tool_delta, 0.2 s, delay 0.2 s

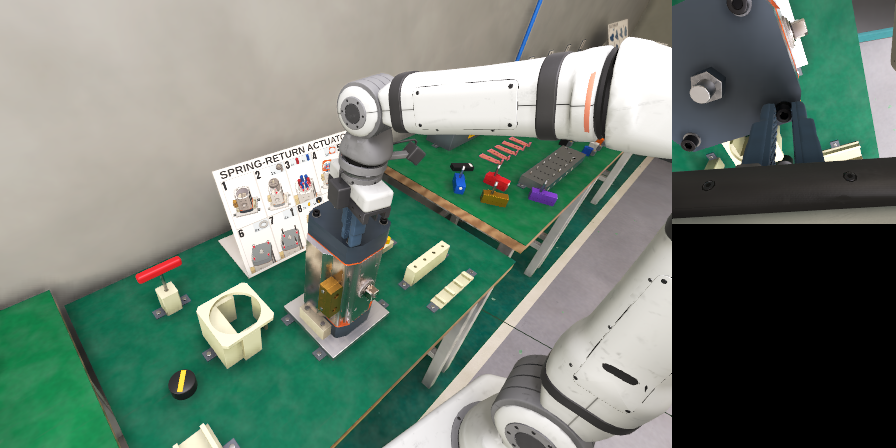R 60 408 453, 0 100 -1, 47 0 -88, 12. Base. Camera 1451, 5 65 76, 100 -8 0

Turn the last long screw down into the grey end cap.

R500499500500500495515
